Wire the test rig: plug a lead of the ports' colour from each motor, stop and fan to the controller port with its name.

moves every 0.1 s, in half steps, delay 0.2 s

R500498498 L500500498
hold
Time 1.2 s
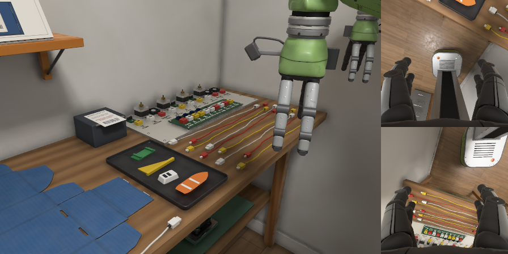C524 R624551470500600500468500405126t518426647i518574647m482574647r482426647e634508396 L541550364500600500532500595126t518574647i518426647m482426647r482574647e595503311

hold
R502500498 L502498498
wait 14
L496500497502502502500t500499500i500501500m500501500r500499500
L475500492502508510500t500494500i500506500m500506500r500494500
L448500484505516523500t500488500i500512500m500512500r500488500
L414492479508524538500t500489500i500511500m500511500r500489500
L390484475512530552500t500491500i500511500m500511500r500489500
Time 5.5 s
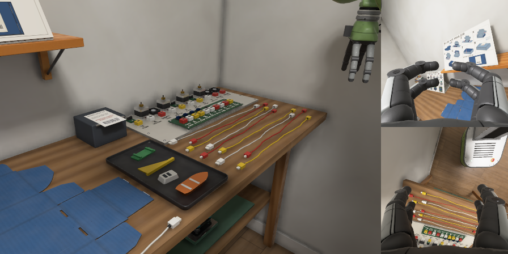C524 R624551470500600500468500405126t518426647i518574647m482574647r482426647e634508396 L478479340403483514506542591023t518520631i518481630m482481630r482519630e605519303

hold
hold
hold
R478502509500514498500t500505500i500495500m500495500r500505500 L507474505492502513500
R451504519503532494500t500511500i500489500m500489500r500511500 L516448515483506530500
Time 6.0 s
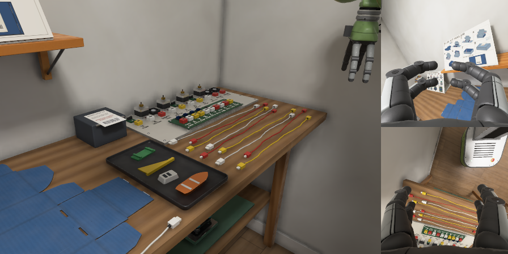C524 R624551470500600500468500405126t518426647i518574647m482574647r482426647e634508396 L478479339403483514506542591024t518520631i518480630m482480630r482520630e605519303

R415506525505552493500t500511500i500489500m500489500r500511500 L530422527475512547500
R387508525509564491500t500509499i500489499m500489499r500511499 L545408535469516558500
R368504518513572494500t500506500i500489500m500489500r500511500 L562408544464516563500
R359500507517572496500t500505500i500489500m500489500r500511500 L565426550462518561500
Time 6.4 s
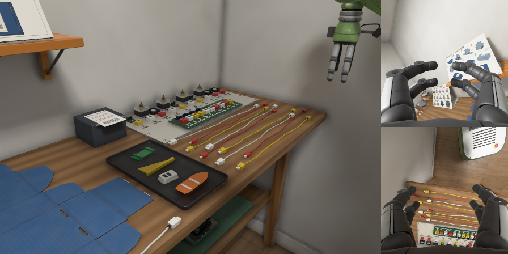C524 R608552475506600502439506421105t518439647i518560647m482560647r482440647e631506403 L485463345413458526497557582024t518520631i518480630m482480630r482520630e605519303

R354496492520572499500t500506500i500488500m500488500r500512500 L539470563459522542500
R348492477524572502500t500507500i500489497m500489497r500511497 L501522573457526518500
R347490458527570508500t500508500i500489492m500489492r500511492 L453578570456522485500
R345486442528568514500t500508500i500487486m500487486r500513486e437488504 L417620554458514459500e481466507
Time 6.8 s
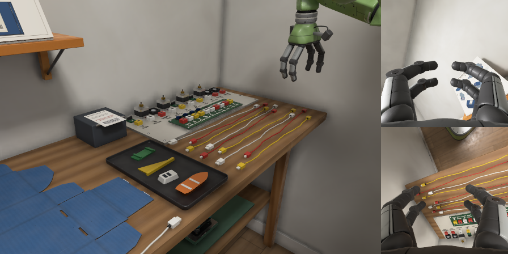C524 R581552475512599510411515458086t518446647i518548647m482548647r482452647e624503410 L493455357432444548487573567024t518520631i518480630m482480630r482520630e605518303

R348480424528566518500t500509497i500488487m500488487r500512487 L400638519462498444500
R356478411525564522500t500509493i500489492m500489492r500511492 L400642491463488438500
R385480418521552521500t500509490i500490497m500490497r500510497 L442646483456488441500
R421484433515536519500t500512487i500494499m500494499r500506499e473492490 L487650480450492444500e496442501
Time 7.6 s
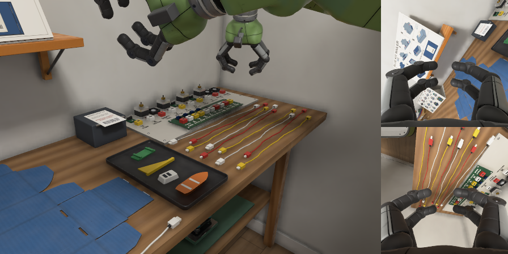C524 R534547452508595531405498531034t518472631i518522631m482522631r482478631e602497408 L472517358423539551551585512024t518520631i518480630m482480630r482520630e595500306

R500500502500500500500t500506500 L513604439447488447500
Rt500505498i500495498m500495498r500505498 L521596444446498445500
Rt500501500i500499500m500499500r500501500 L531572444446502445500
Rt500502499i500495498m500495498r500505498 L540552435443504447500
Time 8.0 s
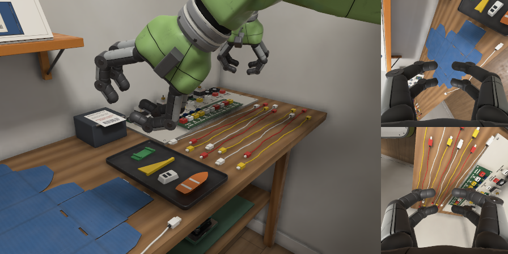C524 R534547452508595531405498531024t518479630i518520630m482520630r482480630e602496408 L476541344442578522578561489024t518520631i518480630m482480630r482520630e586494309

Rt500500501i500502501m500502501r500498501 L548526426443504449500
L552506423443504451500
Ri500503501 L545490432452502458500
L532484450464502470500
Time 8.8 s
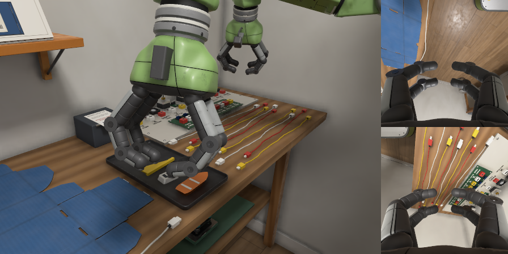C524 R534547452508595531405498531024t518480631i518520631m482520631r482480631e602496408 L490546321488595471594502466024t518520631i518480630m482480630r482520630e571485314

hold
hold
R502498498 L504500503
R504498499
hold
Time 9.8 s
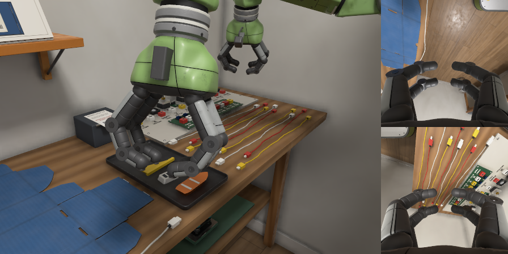C524 R534546452508595531405498531024t518480631i518520631m482520631r482480631e602496408 L490547321488595471594502466024t518520631i518480630m482480630r482520630e571485314

B507520492
B510527488
B512533486
B515539484
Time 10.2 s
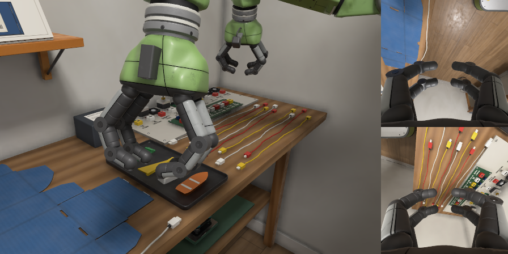C524 R532547449508595530406498533024t518480631i518520631m482520631r482480631e598496403 L485546319487595471593502464024t518520631i518480630m482480630r482520630e565485310

B517545482
B520550479
R500498498 B521554477
B523558475
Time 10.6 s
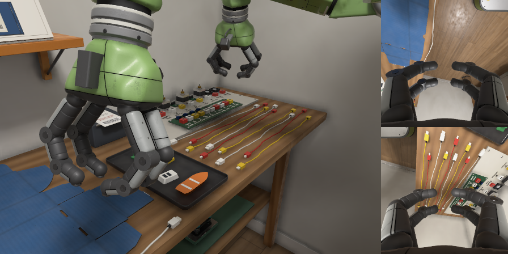C524 R525546439510595530407498538024t518480631i518520631m482520631r482480631e589496390 L471546312485595472591502459024t518520631i518480630m482480630r482520630e551485298

B524561474
B525564473
B525565473
B526567472
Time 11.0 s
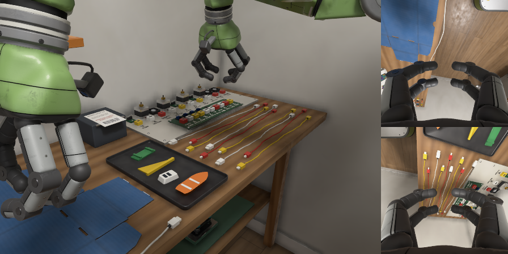C524 R516546428512595529410498544024t518480631i518520631m482520631r482480631e578496377 L453546305484595473588502453024t518520631i518480630m482480630r482520630e535485288

B527568471
B527568471
B526566472
B525564473
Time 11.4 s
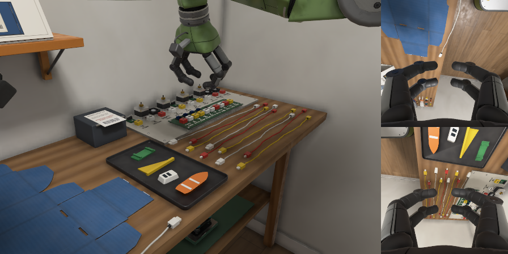C524 R501546413515595528415498552024t518480631i518520631m482520631r482480631e557496354 L428547296481595475584502445024t518520631i518480630m482480630r482520630e505485271

B524562474
B523560475
B522556476
B521552478
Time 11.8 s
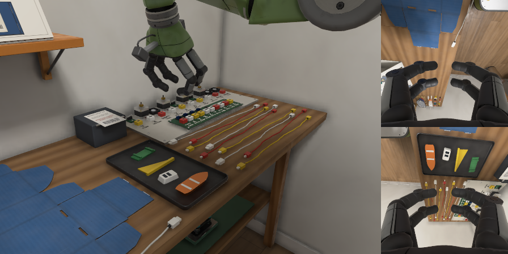C524 R488546401517595527419498558024t518480631i518520631m482520631r482480631e540496339 L406547291480595476579502439024t518520631i518480630m482480630r482520630e481485259

B518546481
L504498503 B516541483
B513536485
B511530487
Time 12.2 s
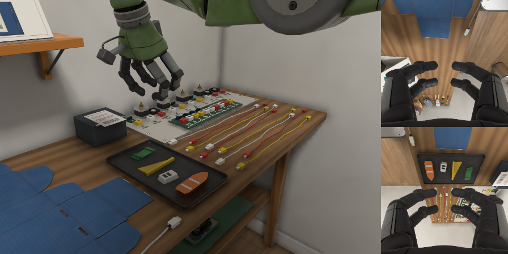C524 R477546394519595526422498563024t518480631i518520631m482520631r482480631e525496328 L389547288478595478576502435024t518520631i518480630m482480630r482520630e462485252

B508523490
B506516493
B504510496
hold
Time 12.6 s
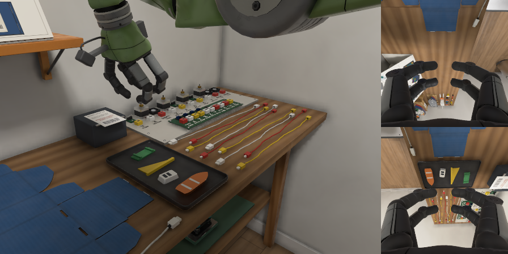C524 R472546390519595525424498566024t518480631i518520631m482520631r482480631e518496323 L380547287478595478573502432024t518520631i518480630m482480630r482520630e453485249

hold
hold
hold
hold
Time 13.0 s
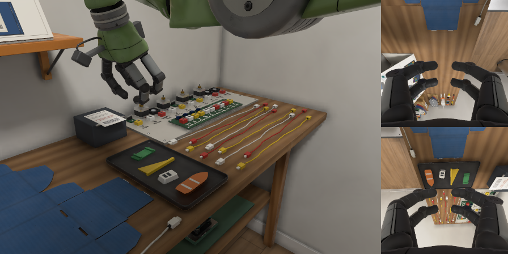C524 R472546390519595525425498566024t518480631i518520631m482520631r482480631e517496323 L380547287477595478573502432024t518520631i518480630m482480630r482520630e452485249

hold
R508516489e498498502 L509516491500502500500e509516493
R519534479502500498500e507498495 L524536486498506502500e521536485
R533556467503498496500e512498486 L540558478495510503500e536558475
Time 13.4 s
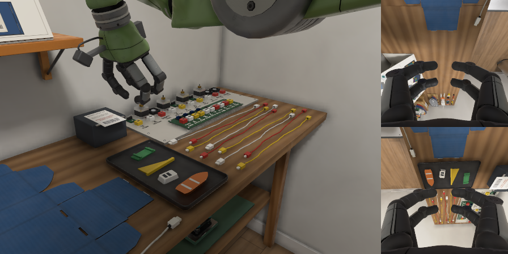C524 R472548389520595525425498566024t518480631i518520631m482520631r482480631e518496322 L380548287477595479573502432024t518520631i518480630m482480630r482520630e452486248

R543570458505498497500e517496482 L551570473495512503500e544568466
R548580453505498497500e521494479 L555580470495514503500e548560463
R546580452507498497500 L555582470495514503500
R543582454 L553584470495514503500
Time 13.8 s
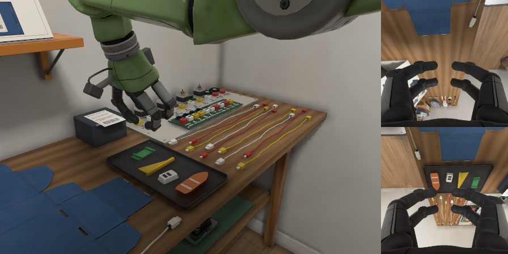C524 R480562382523594527424500565024t518480631i518520631m482520631r482480631e524495315 L389562282473594477567501426024t518520631i518480630m482480630r482520630e461498242

R543584456505500497500 L553584472495512503500
R539584459503500496500 L551584473497512504500
R536584461503498496500 L546584475497510504500
R533580467 L540582476497508504500
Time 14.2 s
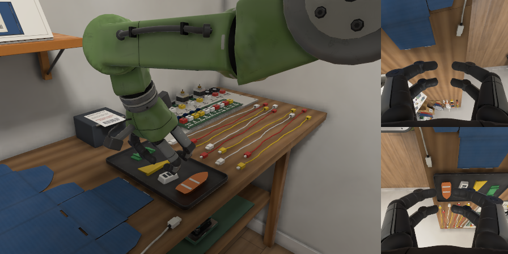C524 R489579373525592530424500565024t518480631i518520631m482520631r482480631e532501309 L400579276469592477560500420024t518520631i518480630m482480630r482520630e470505234

R529574472502500498500 L533572483498506502500
R515550484 L520550491
R505526493 L507526497500502500500
R500510498 L500510498
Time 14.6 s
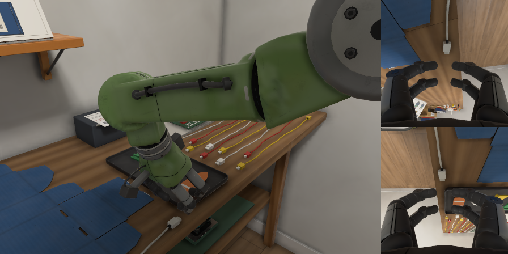C524 R494594367527591531424500565024t518480631i518520631m482520631r482480631e534505306 L407594272467591477556499417024t518520631i518480630m482480630r482520630e473509231

hold
hold
hold
hold
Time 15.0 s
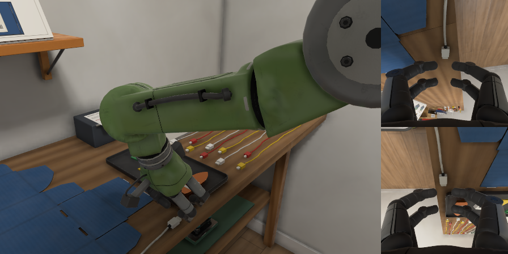C524 R494595367526591531424500565024t518480631i518520631m482520631r482480631e534506306 L407596272467591477556500417024t518520631i518480630m482480630r482520630e473509231

L504506501
L504516501
L504522501
L504524499
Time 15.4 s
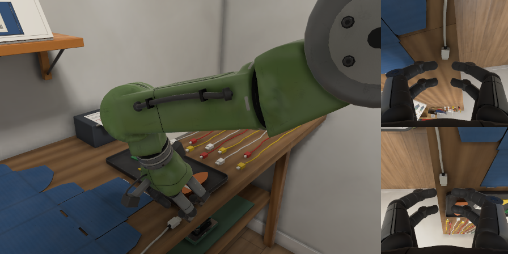C524 R494595367526591531424500565024t518480631i518520631m482520631r482480631e534506306 L407597272466591477556500417024t518520631i518480630m482480630r482520630e472510232

L504520499502500502500
L502516498
L502512498
L502508498
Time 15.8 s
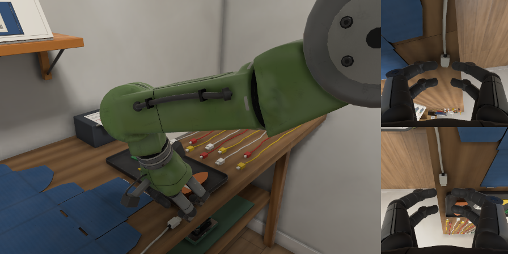C524 R494595367526591531424500565024t518480631i518520631m482520631r482480631e534506306 L407602272466591477556500417024t518520631i518480630m482480630r482520630e472511232

hold
Lt500501500
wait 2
Lt500495500i500504500m500505500r500495500
hold
Li500504500m500505500r500495500
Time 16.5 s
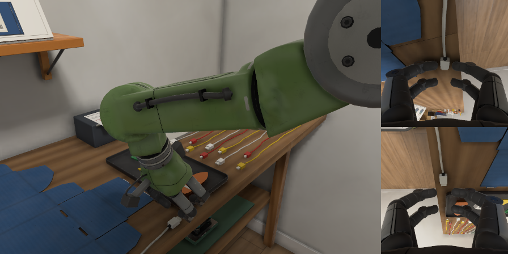C524 R494595367526591531424500565024t518480631i518520631m482520631r482480631e534506306 L407603272466591477556500417024t518520630i518480630m482480630r482520630e472511232

L500498498t500497500i500504500m500505500r500495500
Li500504500m500505500r500495500
Lt500497500i500504500m500505500r500495500
Lt500502500i500499500m500505500r500495500
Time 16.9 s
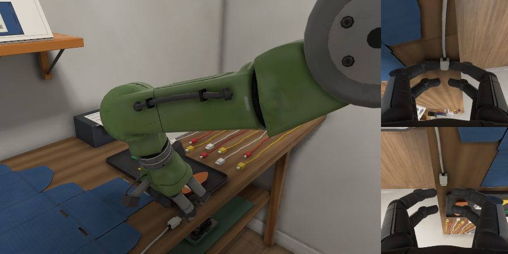C524 R494595367526591531424500565024t518480631i518520631m482520631r482480631e534506306 L407603272466591477556500417013t518514630i518485630m482487630r482513630e472511232

Lm500505500r500495500
Lm500505500r500495500
Lt500498499i500502499m500501499r500499499
Lt500494498i500507497m500505496r500495496
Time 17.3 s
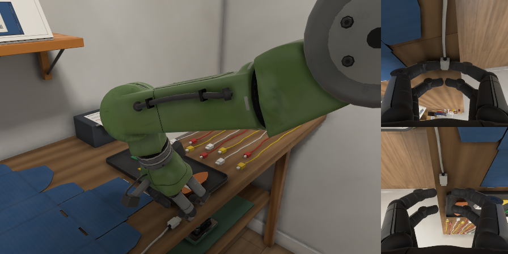C524 R494595367526591531424500565024t518480631i518520631m482520631r482480631e534506306 L407603272466591477556500417015t518516630i518485630m482492631r482508631e472511232

Lt500492497i500511495m500509494r500491494
Lt500492497i500512495m500510494r500490494
hold
Lm500510495r500490495
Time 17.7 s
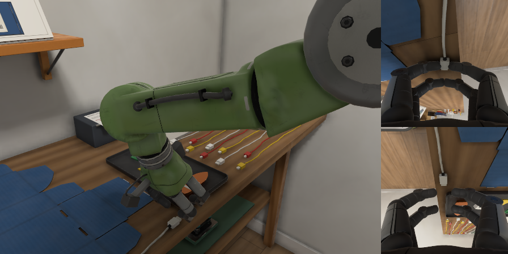C524 R494595367526591531424500565024t518480631i518520631m482520631r482480631e534506306 L407603272466591477556500417010t518513630i518487630m482494629r482506629e472511232

Li500512494
Lt500493496
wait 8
R502508498
R502518498500498500500
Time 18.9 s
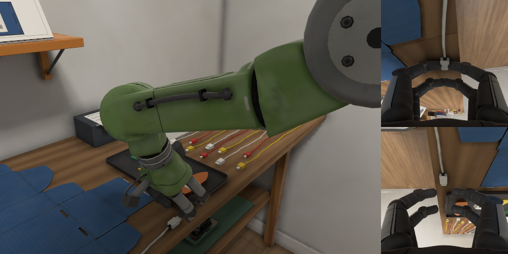C524 R494595367526591531424500565024t518480631i518520631m482520631r482480631e534506306 L407603272466591477556500417010t518513630i518487630m482494630r482506630e472511232

R502524498
R502524498
R500522498
R500518498
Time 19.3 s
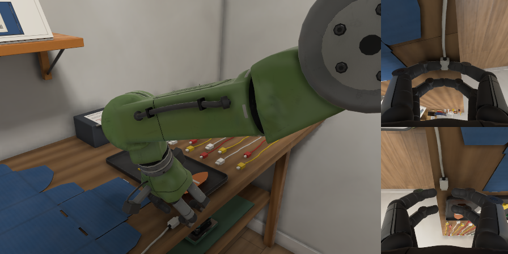C524 R494600367526591531423500564024t518480631i518520631m482520631r482480631e533507307 L407603272466591477556500417010t518513630i518487630m482494630r482506630e472511232

R500512498
R502508498
hold
hold
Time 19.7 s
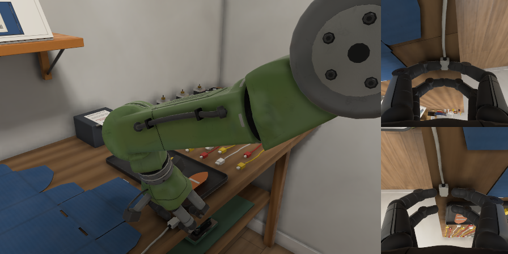C524 R494603367526591531423500564024t518480631i518520630m482520631r482480631e532508308 L407603272466591477556500417010t518513630i518487630m482494630r482506630e472511232

hold
Rt500506500i500495500m500495500r500505500
hold
Rm500495500r500505500
R502500498t500502501i500496501m500495500r500505500
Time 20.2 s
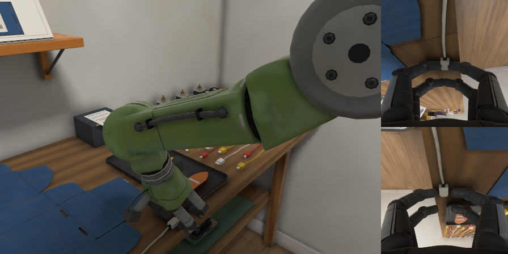C524 R494603367526591531423500564022t518481630i518519630m482519631r482481631e532508308 L407603272466591477556500417010t518513630i518487630m482494630r482506630e472511232

Rt500502501i500496501m500495500r500505500
Rt500498501i500500501m500495500r500505500
Rt500497500i500501500m500495500r500505500
Rm500495500r500505500
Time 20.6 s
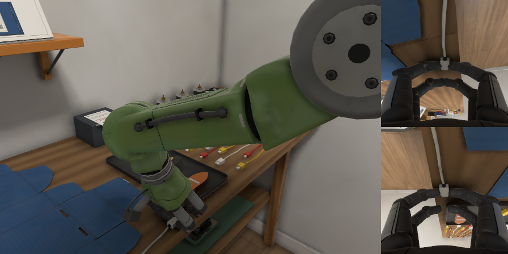C524 R494603367526591531423500564012t518486631i518514631m482512631r482488631e532508308 L407603272466591477556500417010t518513630i518487630m482494630r482506630e472511232

Rm500495500r500505500
Rt500503499i500497499m500498498r500502498
Rt500506498i500492497m500494495r500506495
Rt500509497i500488495m500490493r500510493
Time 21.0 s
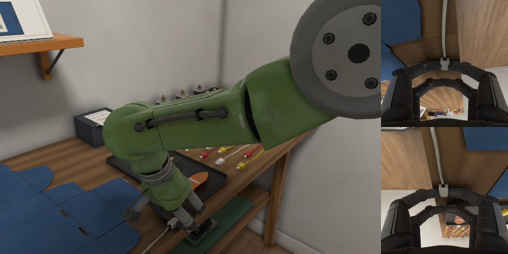C524 R494603367526591531423500564014t518484630i518515630m482507631r482493631e532508308 L407603272466591477556500417010t518513630i518487630m482494630r482506630e472511232

Rt500506497i500490495m500492495r500508495
Rt500503499i500494498m500496498r500504498
Ri500495498
hold
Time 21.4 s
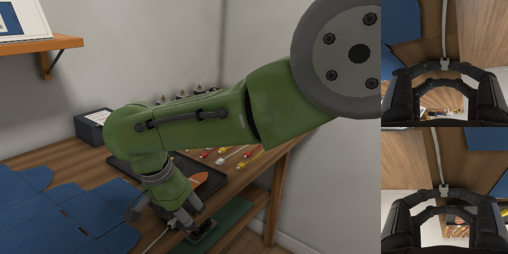C524 R494603367526591531423500564010t518487630i518513630m482506629r482494629e532508308 L407603272466591477556500417010t518513630i518487630m482494630r482506630e472511232

R502500500r500503499
hold
Rr500504498
Rt500504498i500493497m500495497r500505497
Rt500503499i500495498m500496498r500504498
Rt500504498i500493497m500495497r500505497
Rt500503499i500495498m500496498r500504498
R502494498 L502494500
R502484498 L502482500
R500458500 L502460498
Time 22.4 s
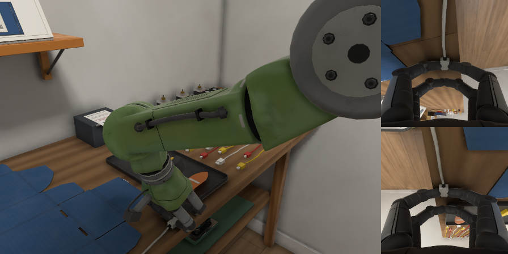C524 R494603367526591531423500564010t518486630i518513630m482506629r482494629e532508308 L407603272466591477556500417010t518513630i518487630m482494630r482506630e472511232

R500428500 L500430498
R496406499500500502500 L498408502502498500500
R490396500501500504500t500504498i500493497m500495498r500505498 L495396507504496501500
R481392503501502506500t500505497i500492496m500494496r500506496e514480490 L492394513506492501500
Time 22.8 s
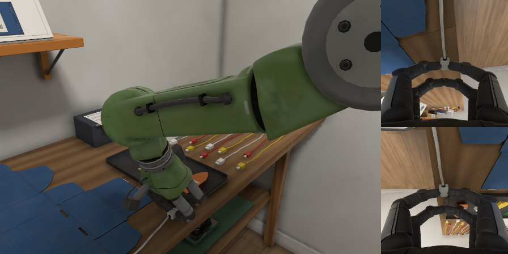C524 R494592367526591531423500564011t518486630i518513630m482506629r482494629e536504305 L407592273466591478556501417010t518513630i518487630m482494630r482506630e474507229

R473392506501502508500t500506497i500491496m500493496r500507496e509498493 L487394518508488501500
R469394507503502509500i500490495m500492495r500508495e502500498 L485394522508486499500e493482507
R469396507502502510500t500507496i500489494m500491494r500509494e495500503 L485394522510488500500e490498511
R469394505500502510500 L485392522510488502500e488500514
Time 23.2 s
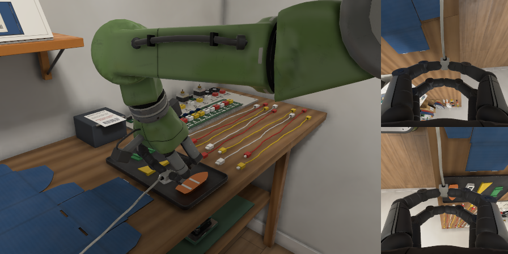C524 R489570368521592532423495564010t518487630i518513630m482506629r482494629e538501303 L405570276466592481561506421010t518513630i518487630m482494630r482506630e474501229

R469394505500502510500 L487394520510486502500e483498522
R469392505502502510500 L486392522510486502500e476492527
R469394505502502510500 L487396520510488502500e473490532
R473404504501502508500t500506497i500491495m500492496r500508496e487482508 L487404518508488501500e473488532
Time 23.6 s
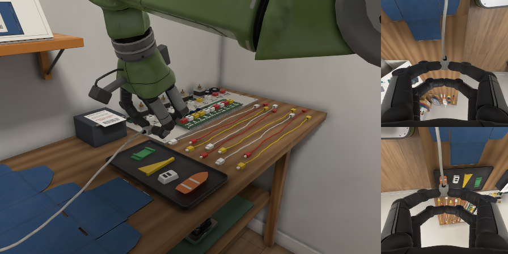C524 R482548370514593533425488565010t518487630i518513630m482506629r482494629e536496305 L402548281467593485568512428010t518513630i518487630m482494630r482506630e471501233

R479426503501502506500t500505498i500492496m500493497r500507497 L490428515506490501500e476490527
R488454502t500504498i500493496m500494497r500506497e489496508 L493454509504494501500e483492520
R494478501500500502500t500503498i500494497m500496497r500504497 L497478504
Rt500503499i500496498m500497498r500503498
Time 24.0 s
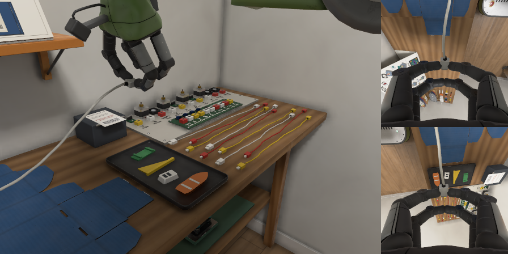C524 R477531370509594534426483566010t518487630i518513630m482506630r482494630e533493307 L400531284467594488573517433010t518513630i518487630m482494630r482506630e467499237

hold
hold
Rt500503498
hold
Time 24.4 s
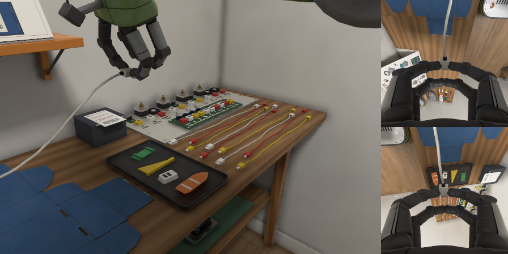C524 R476529371508594534427482566011t518486631i518513630m482506629r482494630e532493308 L399529285467594488573517434010t518513630i518487630m482494630r482506630e466499238

B500499500
B501495500
B502490500
L504498501 B502484500
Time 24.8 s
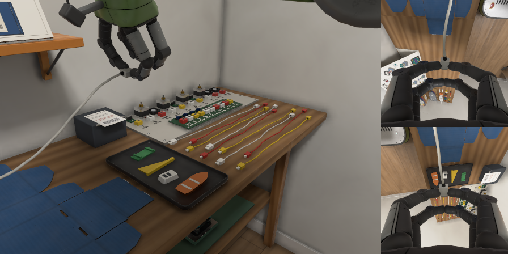C524 R476529371508594534427482566011t518486630i518513630m482506629r482494630e532493308 L399529285467594488573517434010t518513630i518487630m482494630r482506630e467499239

B503479500
B504474500
B505469501
B505464501
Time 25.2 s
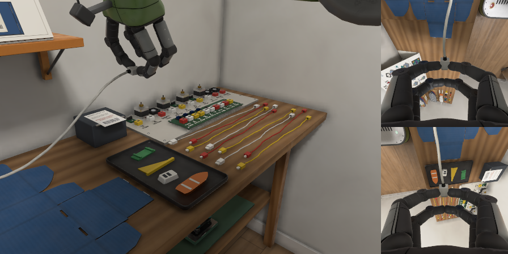C524 R480529377508594534427482566011t518486630i518513630m482506629r482494630e537493315 L403529291468594488573517434010t518513630i518487630m482494630r482506630e471499246

B506460501
B506456500
B507451500
B508448500
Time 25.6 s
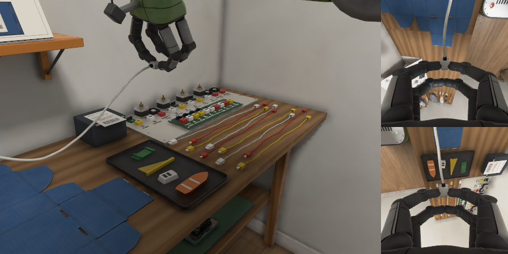C524 R488529390508594534426482565011t518486630i518513630m482506629r482494630e546493329 L411529304468594488573517434010t518513630i518487630m482494630r482506630e481499260

B509444501
B509441501
B509438501
B509436500
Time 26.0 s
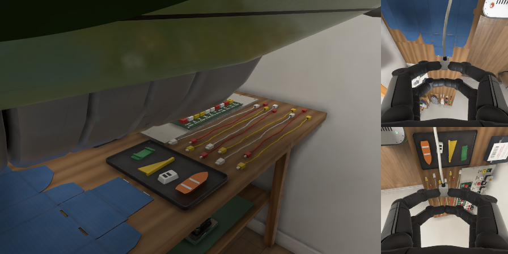C524 R501529409508594534426482565011t518486630i518513630m482506629r482494630e558493349 L424529323467594488573517434010t518513630i518487630m482494630r482506630e493499279

B509434501
B510433501
B510431501
B510431500
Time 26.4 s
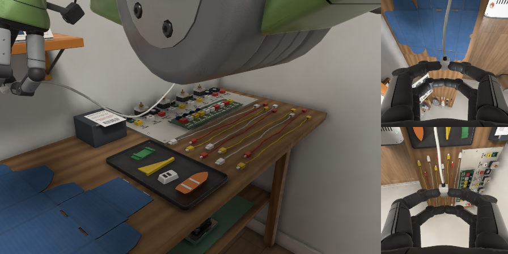C524 R516529432508594534426482565011t518486630i518513630m482506629r482494630e574493372 L439529345468594488574517435010t518513630i518487630m482494630r482506630e509499302

B511429501
B511430501
B511430501
B510432501
